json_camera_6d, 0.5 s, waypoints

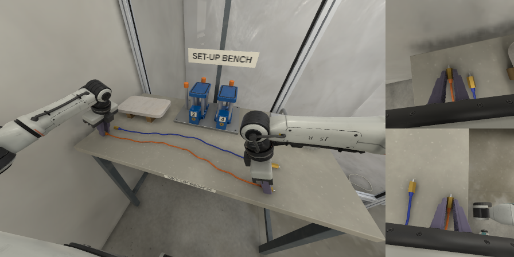R 252 197 436, 40 78 48, -37 62 -70, 17. L -438 16 637, -41 58 71, 35 -61 71, 17. Camera 1272, 0 -75 -66
{"right": {"position": [0.252, 0.197, 0.436], "rotation": [0.842, -0.099, -0.530, -0.365, 0.617, -0.697], "gripper": 0.017}, "left": {"position": [-0.438, 0.016, 0.637], "rotation": [-0.841, -0.538, -0.048, 0.353, -0.615, 0.705], "gripper": 0.017}}

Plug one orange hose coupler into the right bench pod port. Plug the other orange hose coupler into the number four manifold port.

{"right": {"position": [0.262, 0.172, 0.415], "rotation": [0.863, -0.140, -0.485, -0.299, 0.632, -0.715], "gripper": 0.000}, "left": {"position": [-0.405, -0.006, 0.608], "rotation": [-0.818, -0.575, 0.012, 0.434, -0.602, 0.670], "gripper": 0.000}}
